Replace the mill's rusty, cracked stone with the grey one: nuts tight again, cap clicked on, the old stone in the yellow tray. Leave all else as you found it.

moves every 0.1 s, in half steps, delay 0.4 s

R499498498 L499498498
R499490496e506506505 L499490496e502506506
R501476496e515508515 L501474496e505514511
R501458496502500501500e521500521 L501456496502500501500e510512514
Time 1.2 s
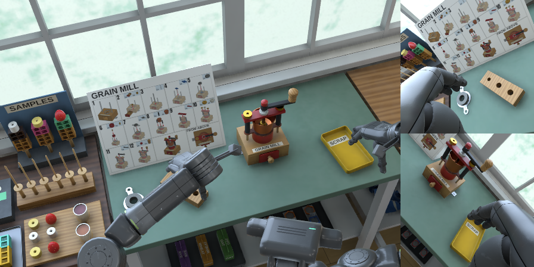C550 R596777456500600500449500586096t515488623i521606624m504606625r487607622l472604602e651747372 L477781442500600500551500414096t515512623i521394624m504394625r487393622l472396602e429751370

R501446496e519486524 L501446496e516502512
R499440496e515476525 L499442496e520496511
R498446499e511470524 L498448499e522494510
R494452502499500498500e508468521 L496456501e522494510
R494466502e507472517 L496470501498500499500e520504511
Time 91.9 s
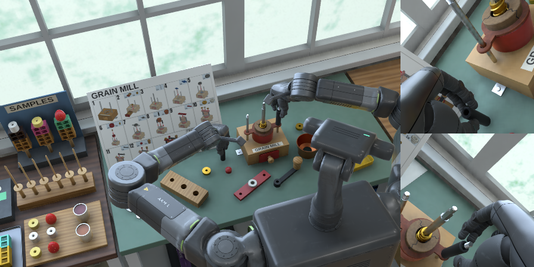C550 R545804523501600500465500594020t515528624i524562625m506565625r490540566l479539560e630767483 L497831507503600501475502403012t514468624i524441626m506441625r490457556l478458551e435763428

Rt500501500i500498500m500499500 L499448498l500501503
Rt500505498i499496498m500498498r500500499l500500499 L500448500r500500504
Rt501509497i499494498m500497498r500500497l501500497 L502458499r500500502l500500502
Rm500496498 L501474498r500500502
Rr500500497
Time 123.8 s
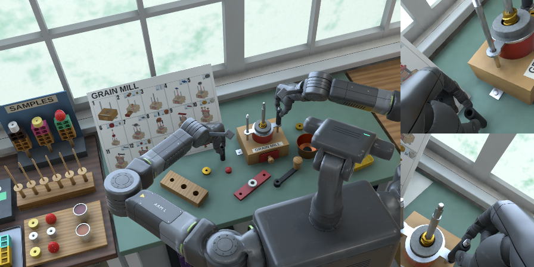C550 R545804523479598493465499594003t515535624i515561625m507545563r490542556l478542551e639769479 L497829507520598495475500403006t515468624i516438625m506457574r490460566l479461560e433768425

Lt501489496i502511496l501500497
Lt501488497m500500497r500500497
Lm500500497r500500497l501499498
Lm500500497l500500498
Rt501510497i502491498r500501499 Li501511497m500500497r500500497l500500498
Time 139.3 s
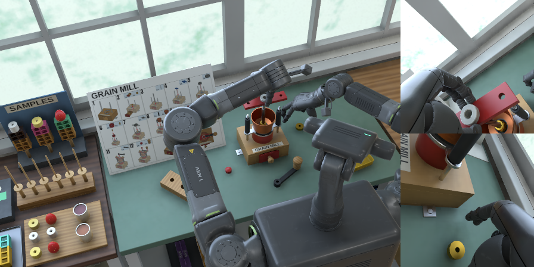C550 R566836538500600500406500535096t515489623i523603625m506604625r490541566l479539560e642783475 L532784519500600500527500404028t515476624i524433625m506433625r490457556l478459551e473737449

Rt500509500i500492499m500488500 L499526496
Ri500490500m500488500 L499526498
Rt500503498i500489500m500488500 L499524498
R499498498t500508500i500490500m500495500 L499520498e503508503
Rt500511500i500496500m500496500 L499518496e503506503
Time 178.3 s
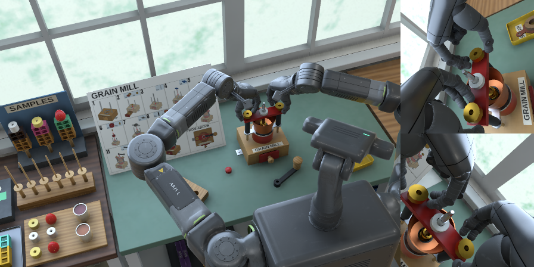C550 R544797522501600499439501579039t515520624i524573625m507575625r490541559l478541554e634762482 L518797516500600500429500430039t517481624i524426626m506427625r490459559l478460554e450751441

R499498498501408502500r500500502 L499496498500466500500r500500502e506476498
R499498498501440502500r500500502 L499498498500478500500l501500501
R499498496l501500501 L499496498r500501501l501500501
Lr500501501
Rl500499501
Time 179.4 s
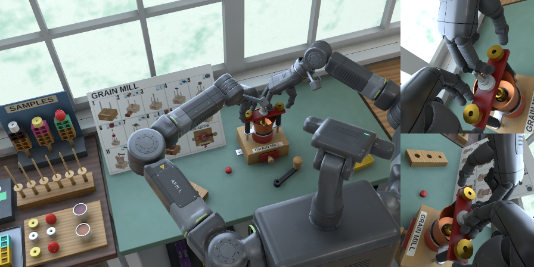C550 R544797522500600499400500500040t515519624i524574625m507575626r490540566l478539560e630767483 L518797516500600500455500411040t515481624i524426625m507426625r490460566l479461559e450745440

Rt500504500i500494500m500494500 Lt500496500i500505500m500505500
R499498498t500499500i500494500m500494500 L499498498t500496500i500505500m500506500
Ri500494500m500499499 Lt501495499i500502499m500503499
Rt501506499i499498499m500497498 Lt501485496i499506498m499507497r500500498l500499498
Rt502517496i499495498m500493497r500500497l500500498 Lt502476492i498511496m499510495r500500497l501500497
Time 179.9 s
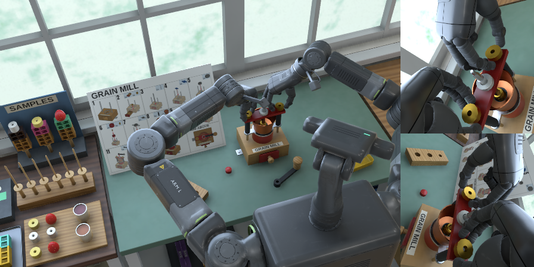C550 R544797523501600500400501500025t515524624i524565626m506565626r490540566l479539560e629767483 L519797516500600500455500411025t515474624i524434625m507434626r490460566l479461560e450745440

Rt502521494i498493497m500491496l501500497 Lt502478493i498510497l501499497
Rt502519495i499492497r500500497 Lt502484495i499508498m500508497r500500497l501499497
Ri498491497m499490496r500500497l501501497 Lr500500497
Rr500500497 Ll500500498
Rr500500497l500500498 Lr500500497l500500498
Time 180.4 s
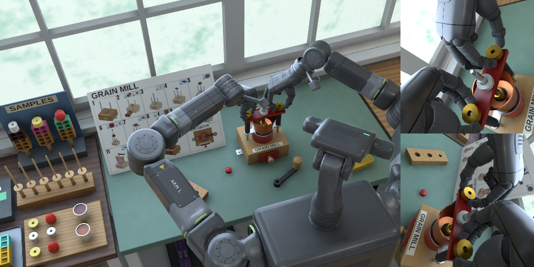C550 R544797523501600500400501500022t515526624i524562625m506563625r490540565l478539559e629767483 L518797516500600500455500411021t514471624i524435625m506436625r490460564l479461557e450746440

R499498498500504500500t502521494i499490497m500490496r500500497l500500498 L499498498500502500500
R499498498500528500500t503524493i499489497m500488496l500500498 L499498498500512500500r500499497l500499498
R501498498502554499500t503526492i498488496m500487495r500501497l500501498 L499498498500524500500
R501498498502568499500l500501498 L499498498502532499500
R500498500500570500500t507526492e523480493 L499498498502534499500r500499498l500499498
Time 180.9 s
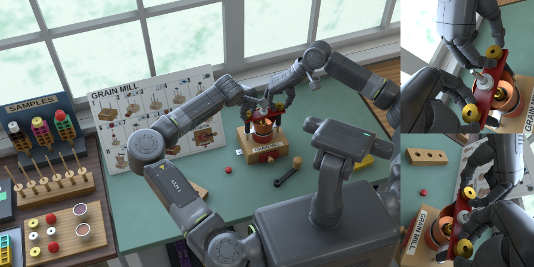C550 R544797523501600499400501500021t515526624i523562625m506563625r490540561l479540555e629767483 L518797516500600500455500411021t514472624i524435625m507436625r490460560l479460554e450746440

R501498502500572500500i498490496m498485493r499501498l500501499 L501498498500534500500
R502498501502568499500t511526491l500501499 L501498498498532501500t499482494i498511497m499508496r500499499e506510507
R504498501502546499500t514526491i498492497m498484493 L501498496500520500500t497479493i498512496m500509496r499498499
Lt496477492i498513496m500509496
Rt519526492r500501500 L503496495500502500500t496478492
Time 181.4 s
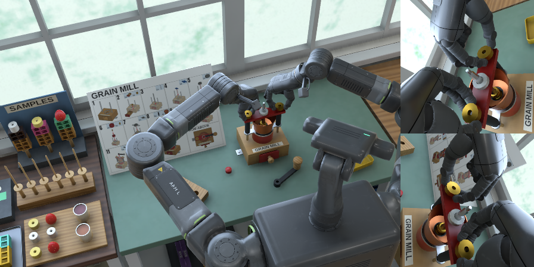C550 R544797522500600499411501546020t508527624i524559625m508564626r490541557l478541552e635764481 L518797516500600501436501423021t518471624i524434625m506436625r490459557l478459551e449751440

Lt495479492
Rt521526492
R505498503499510498500 L503498495500508500500
R505498503499524498500t522526491m498483493 L503498497500522500500t494479492
R504498501500534500500 L503496497500532500500
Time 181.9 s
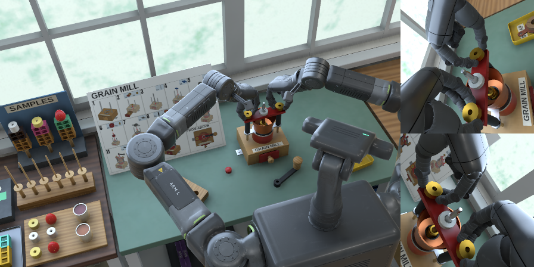C550 R543797522500600500426500567018t505528623i524558624m507564626r490542556l478542551e635763481 L518797516500600500428500431020t519470624i523434625m506437625r490457556l478458551e449751440

R504498501500538500500 L503496495501536502500t492479492
R505498503499540498500 L503498495501536502500
R504498501499540498500 L503498495500538500500
R506498500499540498500 L502498493498538501500t488479492i499514495m501507497
R506498500499540498500 L504498493498538501500
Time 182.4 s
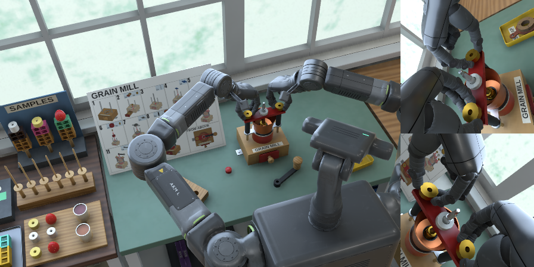C550 R543797522499600500436500577018t505528623i524558624m507564626r490543556l478542551e634762482 L518797516500600500418501442019t521470623i523434625m506438624r490457556l478458551e451754442

R506498500501534498500 L504498493498530501500t484480492i499516495
Re488490503 L505496490500518500500
R505496496500490500500t509522492m499483493 L503496495501492502500
Rt493513495i499494498m499484494
Rt491508498m499485494 L503496495501494502500t489481493m500504498
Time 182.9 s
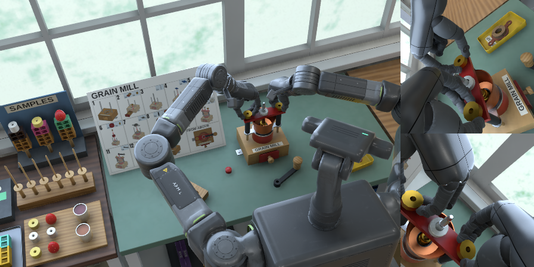C550 R543797522499600500461500592017t513528624i524556624m507565626r490543556l478542551e630761483 L518797517501600501405501468018t520469623i523432625m506439624r490457556l478458551e455758445

Ri499492497
Rt493508497i499491497m499482493
Rt493509496i498490497
L504496493500510500500t498486495i499517495m500505498
Rt494510496i498490496m499482492 L502496493500524500500t500486495m500504498
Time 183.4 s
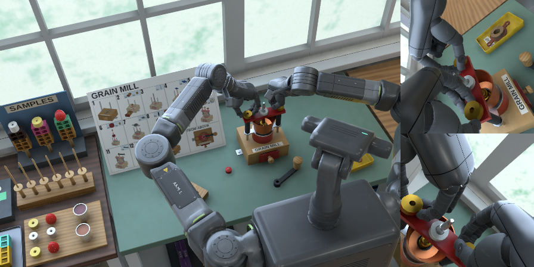C550 R542797522498600500459499591000t525546619i523555624m506563626r490543556l478542551e630760483 L518797517500600501406501465019t516470623i523432625m506440624r490457556l478458551e454758445

Ri499489496m499481492 L502496493501534502500t500484495i498520494m500506498
L504496491499540502500t501484495
Rt494511495 L503496489499532502500t504487496i498520493
R503496495500500500500t494512495 L502496493500498500500
Lt504486495m500502499
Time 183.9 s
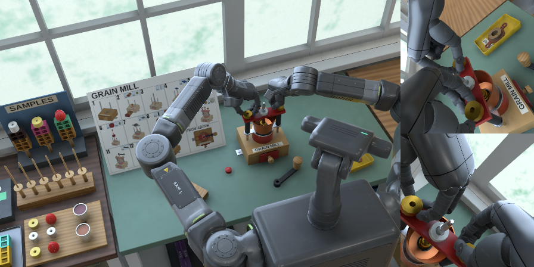C550 R542796523498600500459499591000t525546620i522554624m505562627r490543556l478542551e630760483 L518797517501600501403501474012t508464621i524433625m506441623r490457556l478458551e457759446

Ri497489496m501482492 Lt504485495
Lt505485495m500500501
Rt494513494m500481491 Lt506485495i497519493
Ri498488495 Lt506485495
R501496496500500500500t494514494 L500496494500500500500t507484494m500500499
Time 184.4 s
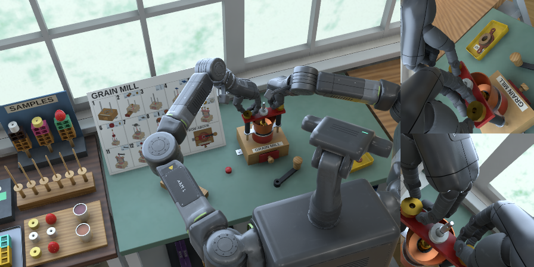C550 R541796523497600501459498591000t524545621i524554625m505561627r490543556l478542551e630760483 L518797518501600502402501482009t508464622i524435625m506445623r490457556l478458551e459759447

hold
Ri498488495 Lt507486495i497518494m500504497
Lt507484495i497520493m500506497
Rm496483492
Ri497486495 Lt507483494i497521492m500503499
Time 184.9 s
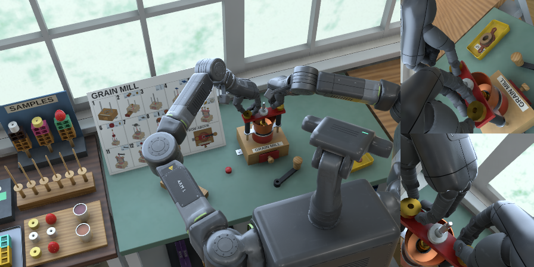C550 R541796523497600501459498591000t525545621i523554625m510558627r490543556l478542551e630761483 L518797518501600502402501482009t510464622i524435625m506445623r490457556l478458551e459759447

Rt495511495i497488495m495485492 Lt505489497i498513496m500501500
R502498487499498498500t492496500i498501499m496496496r500499502l501499502 L499496490t501498499i499502499m500499500
R504498486t490477503i499519501m498512499r500498507l500499504 L499496488t500501500i499499500m500498500
Rt491467504i501525501m500521499r500498509l501498508 Lt500501500i500498500m500498500
Rt490462504i500520500m500520498 Lt501502500i500499500m500498500
Rt490467502i499511499m499513499r500500504 L502498493498502501500t501503500i500499500m500497500
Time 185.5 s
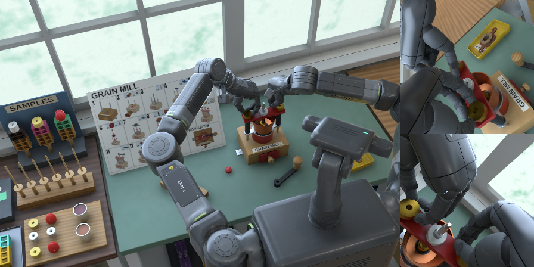C550 R541796524497600501459498591000t525546620i525554626m508557627r490543556l478542551e630761483 L518797518501600502402502482008t510465623i525435625m506449621r490457556l478458551e459759447

R501494498499500498500t497489500i499503499 L502492493t503509501i500494500m501487502r500502502l500501502
R499482496t500501501m499501501 L502478493t505517501i500488499m501477503r500501504l500501503
R497470497500498500500t502506501 L502458493500498500500t505516502i500491500m501473504r501503505l501502506
R499466496500494500500t502506500m500499500 L498442494501486502500t503508501i500497500m500484502r500501506l500501504
R503466497500488500500t501503500i500499500 L493434492500476500500i500503500m499497501r500500504
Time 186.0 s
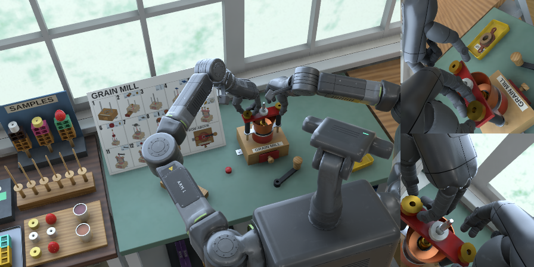C550 R542796522497600501459498591056t513508624i524580626m507580625r490540566l479539559e631761483 L518797518501600502402501482014t509468622i524431626m506446621r490457556l478458551e459759447

R504466493500482500500 L486438481500468500500m499504501r500500504l500500502
R507468488500476500500 L476450467500466500500r500500502e450466463
R508472479499472498500 L468476455500466500500r500500502l501500502e438472451
R513478473500470500500 L464502448500464500500e435488448
R514488471500470500500 L464528448500462500500r500500501
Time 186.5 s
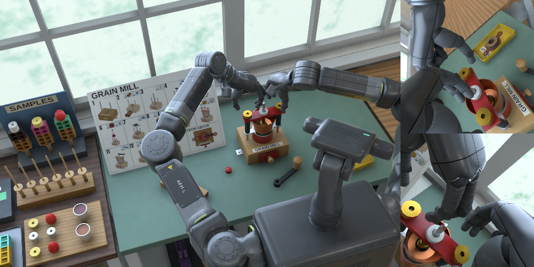C550 R542789522498600501453498589051t515514624i524580626m506579625r490540566l479539559e631758483 L518785516500600502404501472045t515483624i524424625m506421625r490459563l478460556e456753445

R518502470500470500500 L468548453498460501500l500501501
R518504470500470500500 L471558458498460499500
R518508470500470500500 L477564463499460498500
R516512470500470500500 L478568469500460500500
R517514472500470500500 L481570472500460500500e478510473
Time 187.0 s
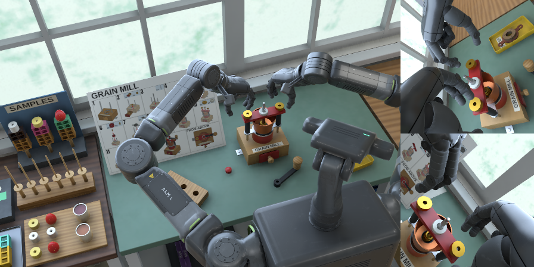C550 R545785516498600500433499574050t515514624i524579626m506579625r490540566l479539559e638758480 L509784505499600502418501443043t515482624i524425625m506424626r490460566l478460558e440750432

R515516473500470500500e525508486 L485570477500460500500
R516520475499470498500e523508487 L488572481500460500500
R514520475500470500500 L491572484498460501500
R514524475500470500500 L489576484498458499500
R512524478500470500500 L492576488500458500500
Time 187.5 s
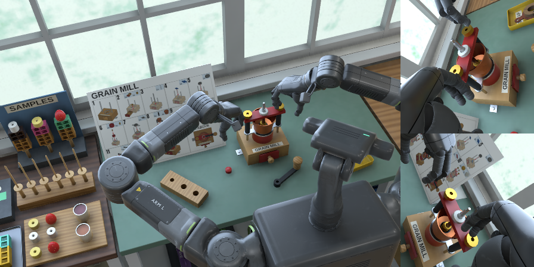C550 R550788509498600500416498554050t515514624i524579626m506579625r490540566l479539559e645761477 L504802497499600501443501418043t515482624i524425625m506424626r490460566l478461559e432753423

R512524478499470498500 L493576492500460500500
R510526478500470500500 L496572493500462500500
R511526480500470500500 L498564494500466500500
R511528482500470500500 L501550496500472500500
R510528483500470500500 L499532498502480499500
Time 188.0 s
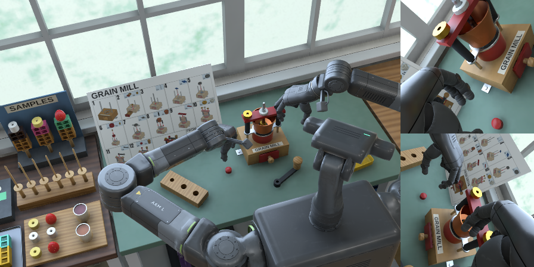C550 R553794504499600500404499530050t515514624i524579626m506579625r490540566l479539559e649765474 L501821494499600500476500403043t515482624i524425625m506424626r490460566l478461559e432762424

R508530483500472500500 L499514498l501500500
R508530485500470500500
R506530486500470500500 L499498498
R506530486500470500500
R505532488501470498500
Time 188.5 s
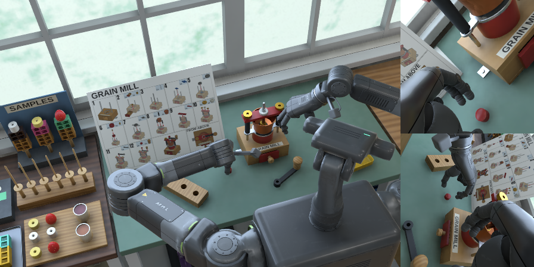C550 R556801499499600500400499503050t515514624i524579626m506579625r490540566l479539559e651770473 L501835493500600500500500400043t515482624i524425625m506424626r490460566l478461559e434770426

R505532490502470499500
R505532488500470500500
R504532491500470500500
R502532491500470500500e484510509
R503534495500470500500 Le501492504
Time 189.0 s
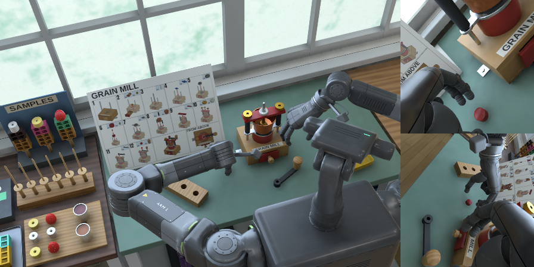C550 R557810496500600500403500477050t515514624i524579626m506579625r490540566l479539559e649775473 L501835493500600500500500400043t515482624i524425625m506424626r490460566l479461559e435770426

R503532495502470499500
R501530496502472499500
R501528496499476498500
R501524496499478498500
R501520496500482500500
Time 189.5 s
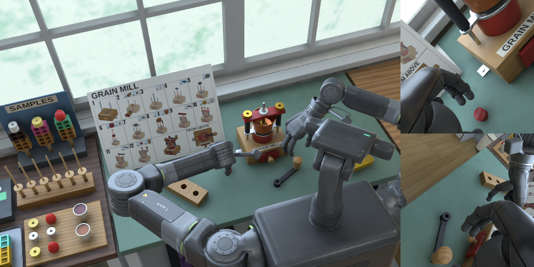C550 R558819495499600500412499452050t515514624i524579626m506579625r490540566l479539559e646778474 L501835493500600500500500400043t515482624i524425625m506424626r490460566l479461559e435769427

R499512498500488500500
R499504498500494500500
hold
hold
hold
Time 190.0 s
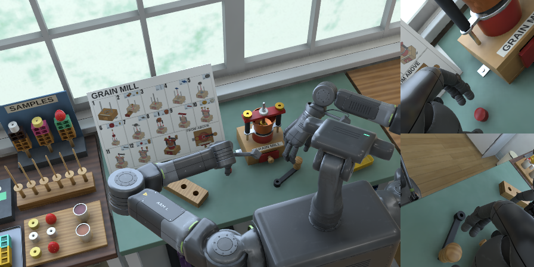C550 R559826494500600500423499436050t515514624i524579626m506579625r490540566l479539559e642781476 L501835493500600500500500400043t515482624i524425625m506424626r490460566l479461559e435769427

R500510500502500499500t500501500i500498500m500499500 L502510501t500498500i499502500m500502500
R500522500t500505500i500495500m500495500 L506520505498500501500t500495500i499505500m500506500
R500532500i500494500 L505528503i500505500
R500530500t500505500i500494500m500495500 L501526502t500495500i500505500m500506500
R499520498t500504500i500494500m500495500 L499520498t500496500i500505500m500506500
R499510496t500504500i500494500m500495500 L499510498t500496500i500505500m500506500
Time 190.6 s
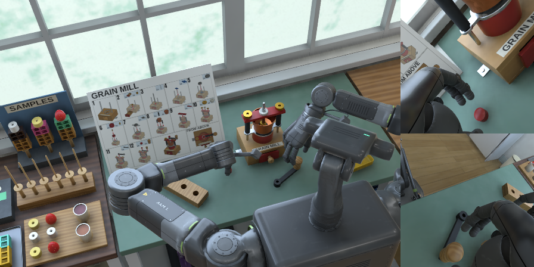C550 R559827494500600500425500434049t515514624i524578626m506579625r490540566l479539559e641782476 L501836493500600500500500400041t515482624i524426625m506425626r490460566l479461559e435771428

Rt500504500i500494500m500495500 L499502498t500496500i500505500m500506500
Rt500504500i500494500m500495500 Lt500496500i500505500m500506500
Rt500504500i500494500m500495500 Lt500495500i500505500m500506500
Rt500504500i500494500m500495500 Lt500495500i500505500m500506500
Rt500499500i500499499m500495500 Lt500495500i500505500m500506499
